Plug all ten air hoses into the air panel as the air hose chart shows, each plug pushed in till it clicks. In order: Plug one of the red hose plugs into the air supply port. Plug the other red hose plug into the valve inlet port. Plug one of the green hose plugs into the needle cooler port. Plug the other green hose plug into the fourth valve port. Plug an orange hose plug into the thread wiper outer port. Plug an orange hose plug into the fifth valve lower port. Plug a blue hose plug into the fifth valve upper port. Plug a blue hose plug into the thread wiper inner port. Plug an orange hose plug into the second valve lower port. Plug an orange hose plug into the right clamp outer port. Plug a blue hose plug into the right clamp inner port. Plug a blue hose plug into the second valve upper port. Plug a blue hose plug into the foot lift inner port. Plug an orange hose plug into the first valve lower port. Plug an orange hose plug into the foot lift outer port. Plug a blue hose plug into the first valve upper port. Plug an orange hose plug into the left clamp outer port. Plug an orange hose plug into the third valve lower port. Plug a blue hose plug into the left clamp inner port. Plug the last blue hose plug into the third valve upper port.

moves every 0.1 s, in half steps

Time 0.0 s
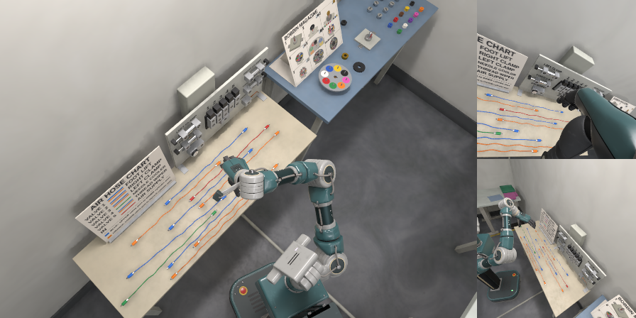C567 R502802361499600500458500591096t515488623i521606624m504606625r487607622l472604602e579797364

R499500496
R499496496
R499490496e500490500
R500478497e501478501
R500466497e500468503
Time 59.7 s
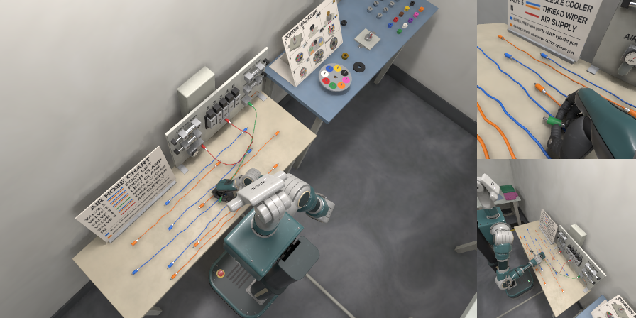C567 R495922377482589459409501541000t518537605i518558607m506544568r490541560l479540554e597865351

hold
R498498499i502488494m500500497r500501498l500501498
hold
hold
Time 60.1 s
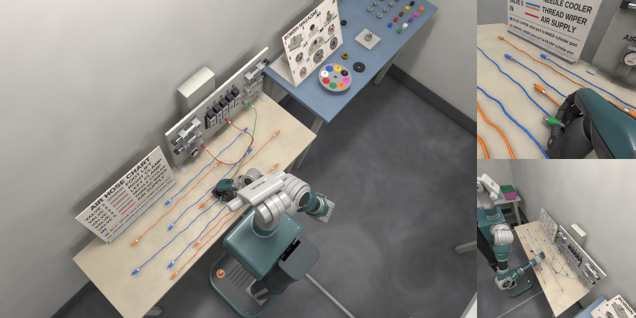C567 R495922377482589459409501541000t518537605i518558607m506544564r490541557l479541552e597865351

Rm500501498r499501499l500501499
hold
R498500499
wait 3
R493500507
R487498518e484508506
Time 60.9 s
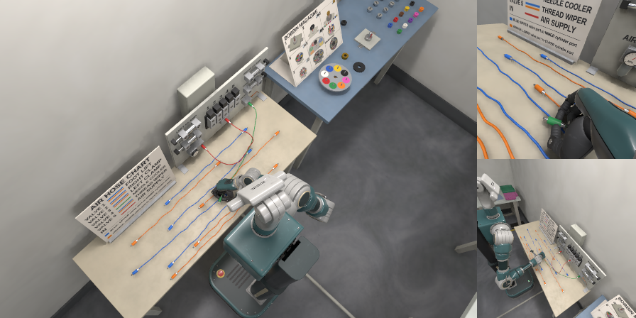C567 R494922378482589459409501541000t518537606i518558607m506545562r490542556l478542551e596865352

R481498523e478512512
R479498525e479510518
R477496528
R477496528
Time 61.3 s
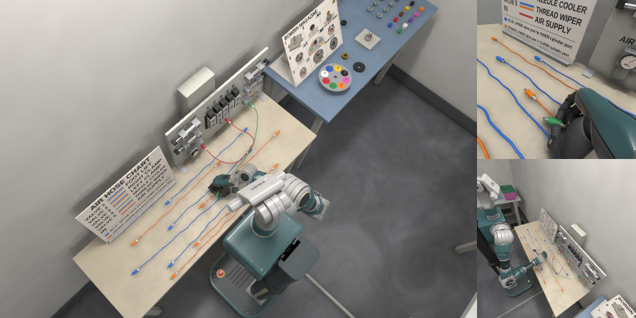C567 R490921383482589459409501541000t518537606i518558607m506545562r490542556l478542551e591867355

R477498528
R477500528
R478502527
R478502527
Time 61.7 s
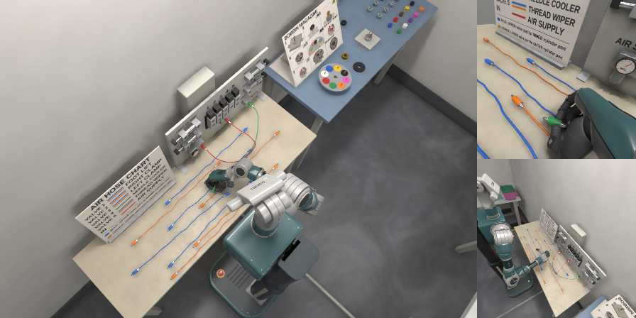C567 R485922389483589459409501541000t518537606i518558607m506545562r490542556l478542551e586869360

R481502523
R483500520
R491500511
hold
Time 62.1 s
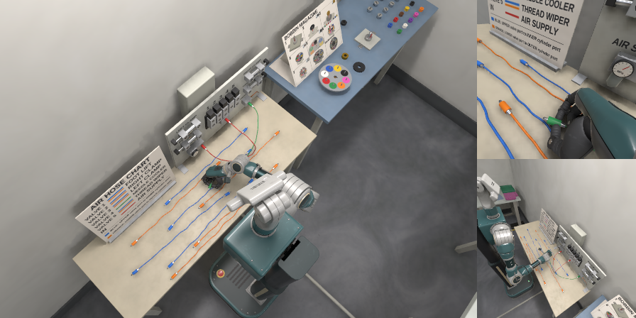C567 R482922394483589459409501541000t518537606i518558607m506545562r490542556l478542551e583870364

hold
hold
hold
Rt501510495i502490495
Rt500503498i500497498
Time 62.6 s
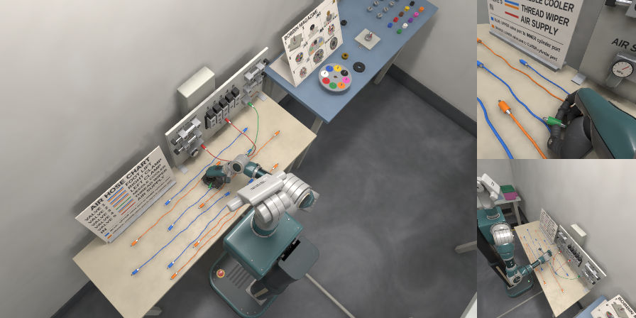C567 R482922394483589459409501541000t518537606i519558607m506545562r490542556l478542551e583870364

Rt500499500i500501500
Rt500499500
Rt500498500i500502500
Rt500498500i500502500
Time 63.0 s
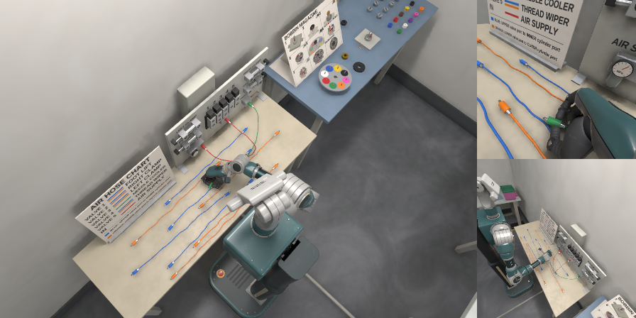C567 R482922394483589459409501541004t518534606i518561607m506545562r490542556l478542551e583870364

Rt500496500i499503500
Rm500499502r500499501l500499501
Ri500502500m500499505r500498503
Rt500498500m500499508r500499506l501498505
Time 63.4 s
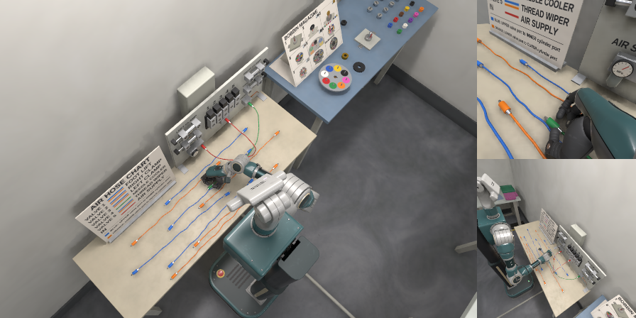C567 R482922394483589459409501541008t518531606i518563607m506544565r490541558l478541552e583870364

Ri500501500m500499507r500499505l501499503
Rm500500506
R499498497m500500504r500500502l501498503
R499492497r500500502
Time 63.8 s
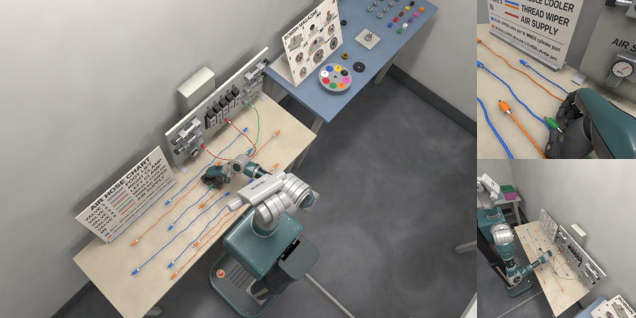C567 R482922394483589459409501541009t518530606i518564607m506543573r490540563l479539556e583870364

R500486500m500500502
R503474507r500500502l500500501
R508464514r500500502l500501501
R510462521
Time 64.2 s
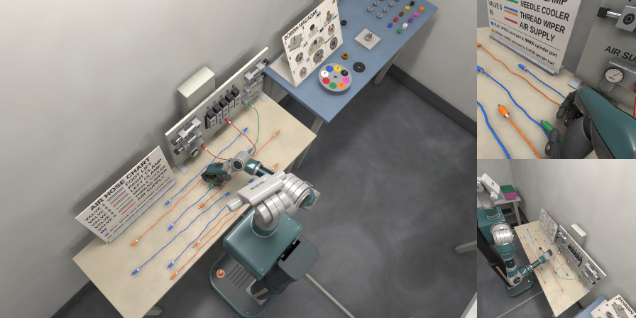C567 R483916396482590459409501541009t518530606i518564607m506543574r490540565l479538558e584869365

R510468521l500501501
R507482511
R502492504l500500501
hold
hold
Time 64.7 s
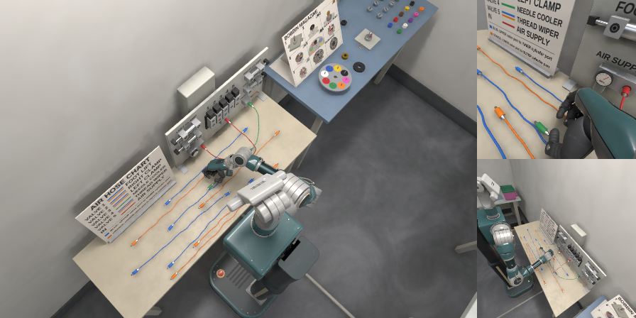C567 R484913399482589459409501541009t518530606i518564607m506543574r490540566l478539560e585868368

R498512492497514501500
R495522485495528504500
R494528480491536506500
R496528481493536507500e490516423
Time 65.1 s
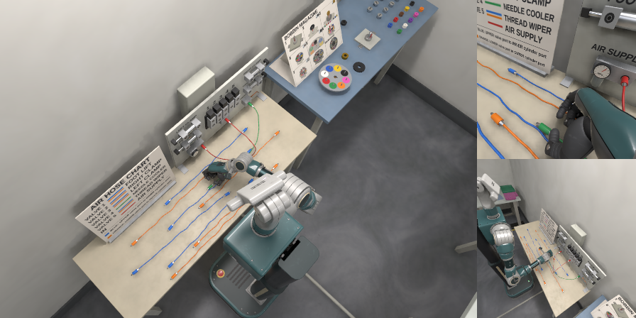C567 R483916396474587459416501555009t518530606i518564607m506543574r490540566l478539560e585870360

R495530482492536505500
R495530482493534503500
R496530488496522502500
R497528493
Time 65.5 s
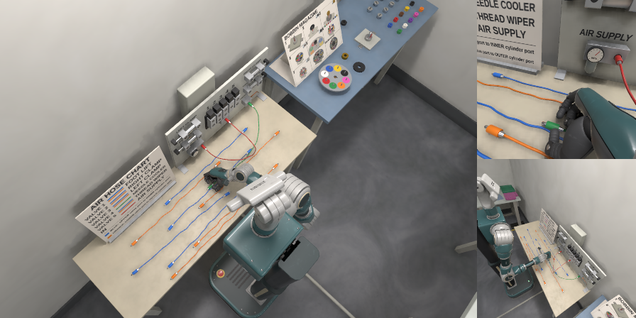C567 R482922393463585462430501572009t518530606i518564607m506543574r490540566l478539560e582872346

R497518498
hold
Rt499500502
Rt498499502
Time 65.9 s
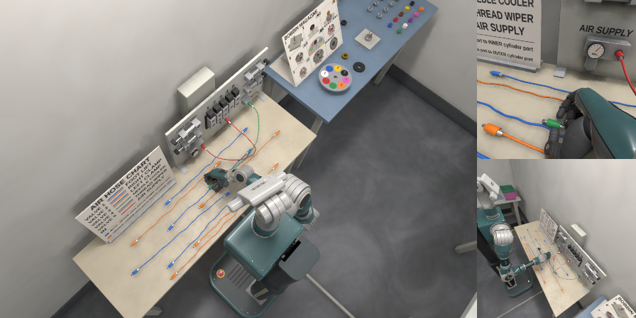C567 R482924394462585462431501572009t519530605i518564607m506543574r490540566l478539560e581872346

Ri500500501
Ri500498501
Ri500495500
R496506495t499499501
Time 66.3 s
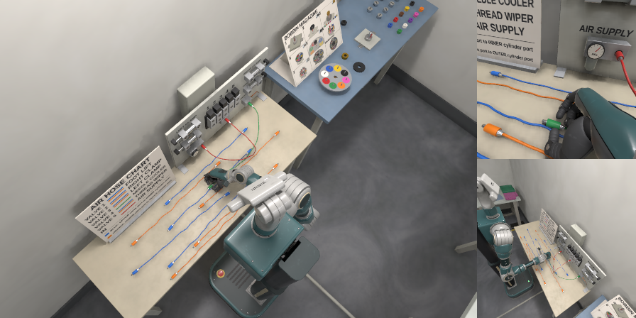C567 R482924394462585462431501572008t518530605i518563608m506543574r490540566l478539560e581872346

Ri501495500
Ri501495500
Ri500495500
Ri500495500
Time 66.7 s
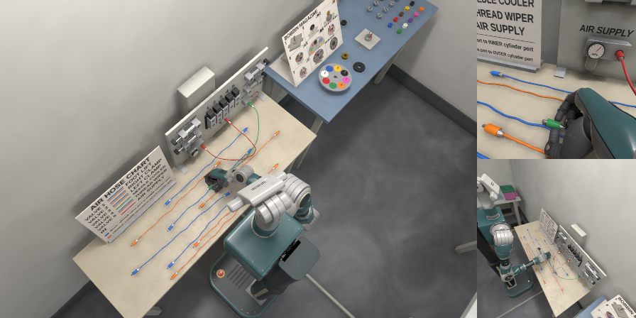C567 R482924393462585462431501572005t518530605i519557608m506543574r490540566l478539560e581872345

R496504495i500495500
Ri500499500
R498500496t500505500i501495497m500500499r500500499l501500499
R498494496t500511497i502490493m500500497r500500497l501500497
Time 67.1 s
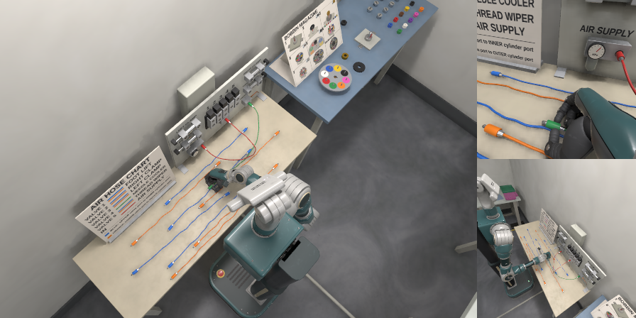C567 R481924393462585462431501572004t518530605i519554608m506543574r490540566l479539560e581872345

R499490497t501515495i503486491
R500488500t501514493i503485490m500500497r500500497
Rt501514492m500500497r500500497l501501497
Rm500500497
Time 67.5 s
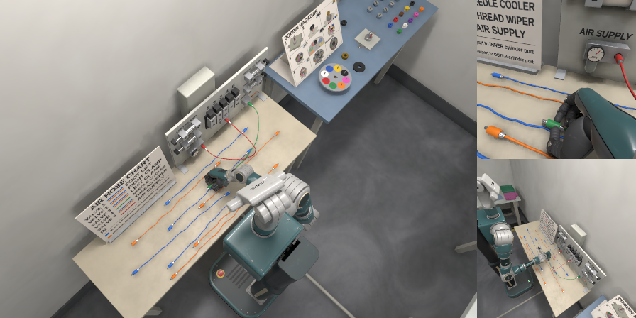C567 R481922393463585462430501572001t518533607i519555609m506543570r490540562l479539556e581872345

R499498497t501509495i503487493m500500497r500500497
Rt501505497i502491495m500500497r500501497l500500498
R498500499m500500497l500500498
R492500505m500500497r500501497l500500498
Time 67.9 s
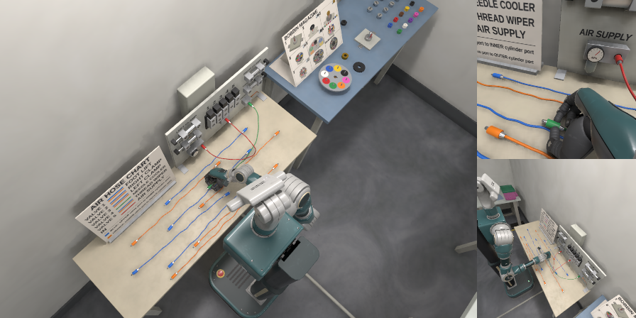C567 R481922393463585462430501572001t518533607i519555609m507543566r490541559l479540553e581872345

R486500510m500500497l500501498
R484504514
R484508514t500506496i501490494m500501498r500501499
Rl500501499
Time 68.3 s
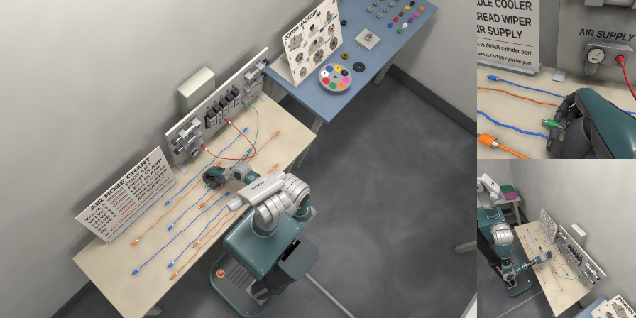C567 R479923396463585462430501572001t518533607i519555609m507544563r490541557l479541551e579873348

R496502502t500507496r500501499
Rm500501500r499501499
Ri502489493r499501499
Rt501508495
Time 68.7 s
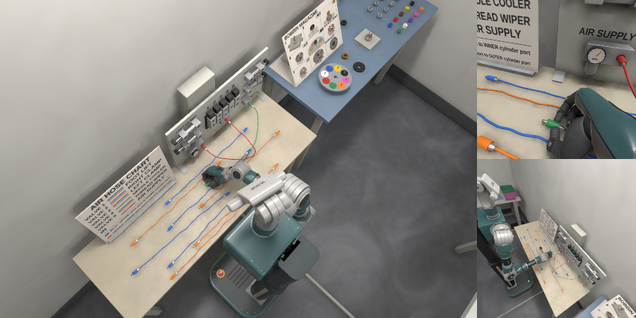C567 R478923397463585462430501572002t518533607i520555609m507545563r490542556l478542551e578873349

Rt501507496i501491494
Rt500503498i497496497
Rt500500499i496500500
Rt500499500i498501500
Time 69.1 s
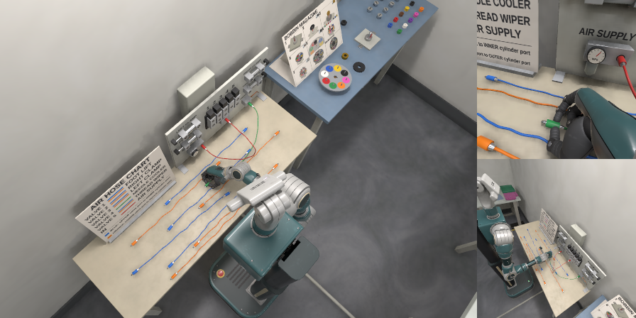C567 R478923397463585462430501572002t517533607i520555609m507545563r490543556l478542551e578873349

Rt500497500i499502500
Rt500497500i499502499
Rt500495500i499506499m500499501r500499501l500500501
Rt500495500i499509499m500499505r500499504l500499504
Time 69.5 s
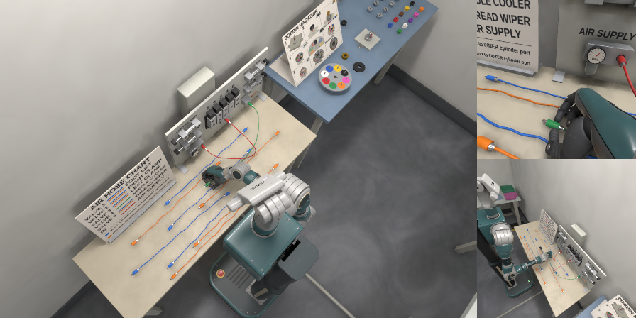C567 R478923397463585462430501572007t518529607i518558609m507545563r490542556l478542551e578873349

Rt500498499i499507499m500498507l501497504
Rt500501499i500503499m500499507r500499507l500499504
Rt500503499m500500506r500500504l500500502
Rm500500504r500500504l500500502
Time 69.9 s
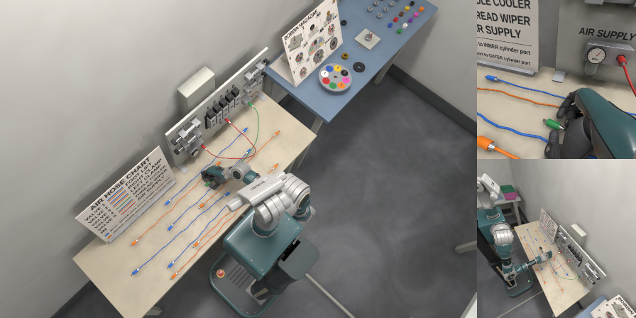C567 R478923397463585462430501572011t517528606i518565608m507543571r490541562l478540555e578873349

R499498497m500500503r500500502
R499492497r500500502l501500502
R501486498r500500502
R508474505l501500502
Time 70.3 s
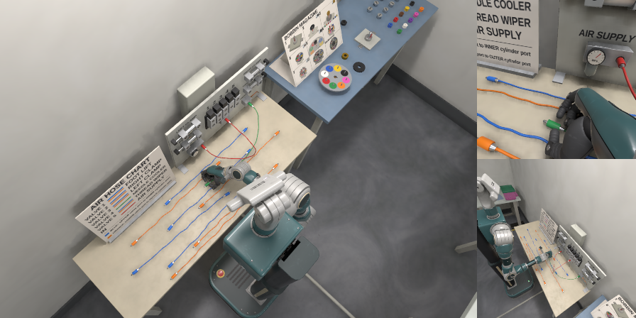C567 R478922397463585462430501572010t517529606i518565608m507543574r490541565l478540557e578873348

R516466512r500499501
R522466518
R520472520l500500501
R513482513
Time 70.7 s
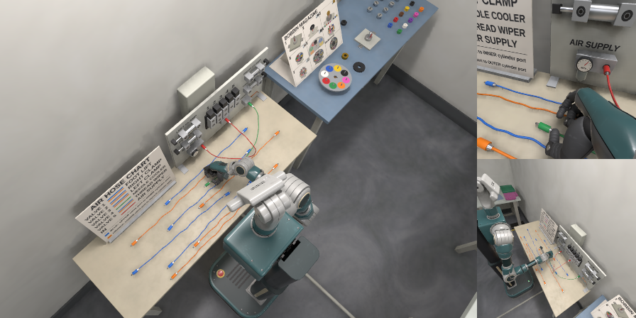C567 R482916400463585462430501572010t517529606i518565608m507543574r490540566l479539559e582872351

hold
hold
hold
R491512487500506500500
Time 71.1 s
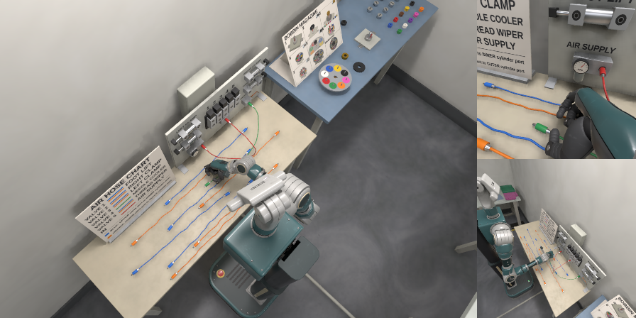C567 R483915401462585462431501572010t517529606i518565608m507543574r490540566l478539559e582872352

R484526480500512500500
R479534473500516500500e482508460
R480534476500514500500e492502476
R487534483500510500500e502498497
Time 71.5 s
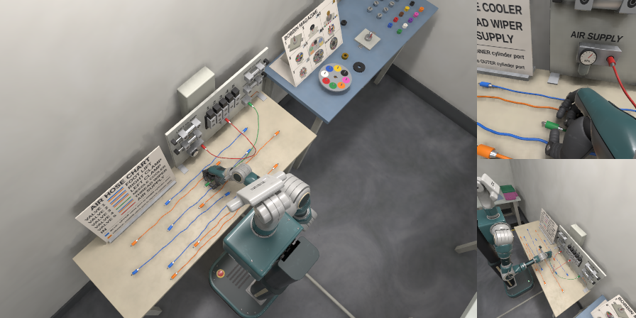C567 R479922396459585466438501578010t517529606i518565608m507543574r490540566l478539559e579873345

R495530492e505498508
R499518497
hold
hold
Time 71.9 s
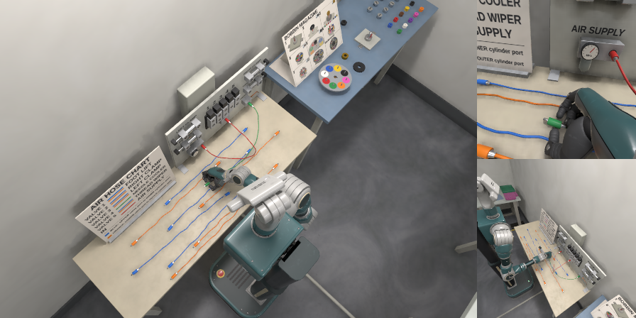C567 R478924396458585467439501579009t518529606i518564607m507543574r490540566l478539559e580873346

R498506496t500505501i500496501
R496504495
hold
Rt499503500i500495500
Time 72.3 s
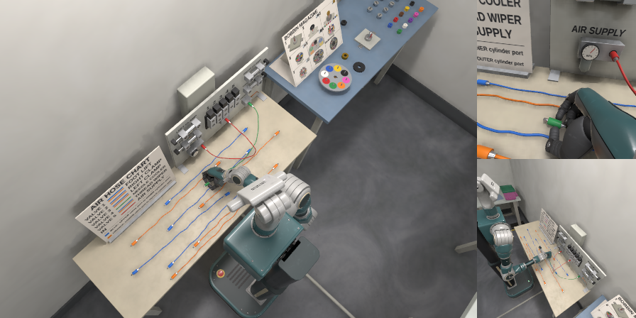C567 R478924396458585467439501579004t518533607i518561608m507543574r490540566l478539559e579873346

Ri500495500
hold
Rt500501499i501497499
Rt500508496i501492496m500500498r500501498l501500498
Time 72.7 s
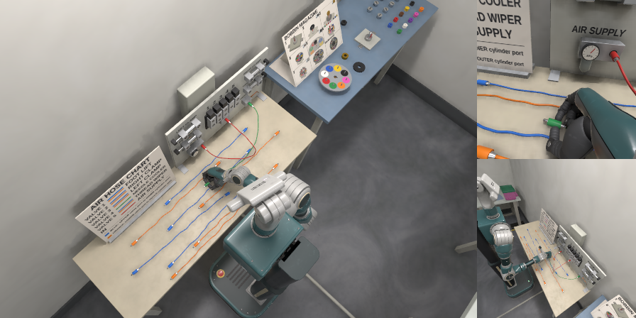C567 R478924396458585467439501579002t518533607i519558608m507543574r490540566l478539559e579873346

R500502496t501513493i503487493m500500497r500500497
R502494497t501515492i503487492m500500497l501500497
R506478499i503487492m500500497r500500497
R510464499t501513494i503489494m500500497r500500497l501500498
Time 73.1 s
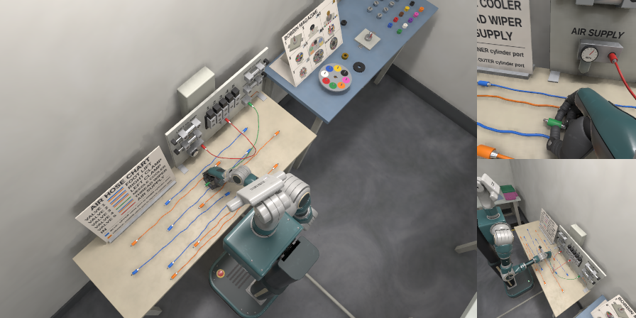C567 R479921396459585466439501579000t518535606i519556607m507543570r490540562l479540556e580873346

R526456493496504502500t500508496i501492496m500500497l500500498
R547456485491508504500t500506497i501494497m500500497r500500497l500500498
R577458490479514508500m500500497l500500498
R601462505469522511500t501507497i501493497m500500497r500501497l500501498
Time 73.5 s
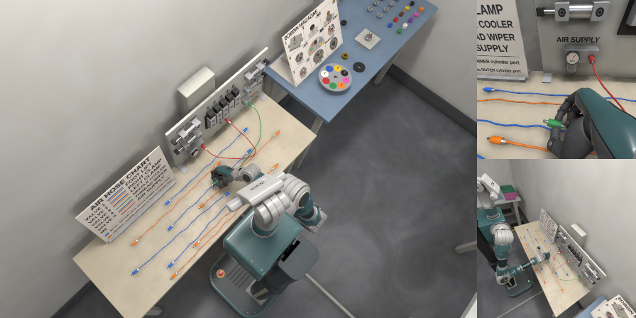C567 R490913395453579462445507583001t517534606i519556607m507543566r490540559l479540554e589869342

R612458533461528513500t501509496i501492496m500500497l500501498
R611454553456532513500t501511495i502491495m500501498r500501498l500501498
R602448571453536511500t501512494i502489494m500501498r500501498
R595446579454538506500t502513493i503488493l500501499
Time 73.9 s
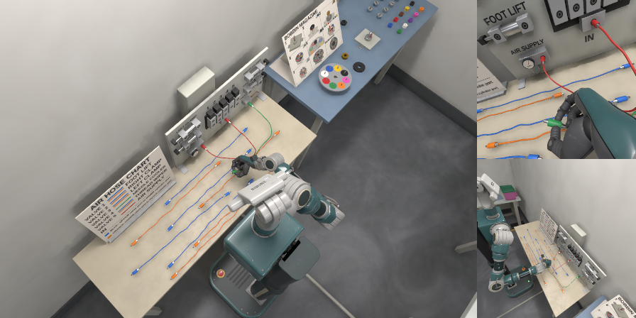C567 R512902407436561453465531589001t517535606i519556608m507544563r490541557l478541552e604861344

R585442587454540502500t502515492i503487492m500501499r500501499
R576438593458542495500r500502499e518484550
R557432600465544487500
R541430604472546480500
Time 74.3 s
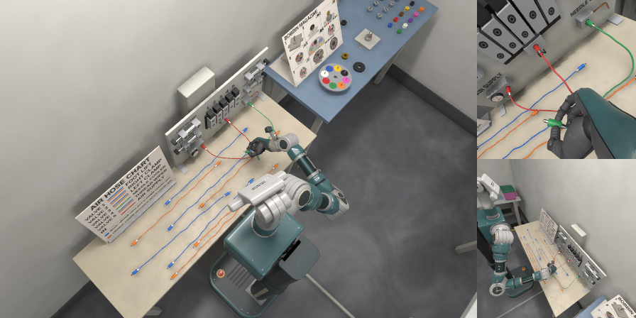C567 R526889427425553459494555583001t517535606i519556607m507545563r490543556l478542551e608857353

R520430607482548472500
R501432607490548468500
R481442601500548462500
R466456595509548463500
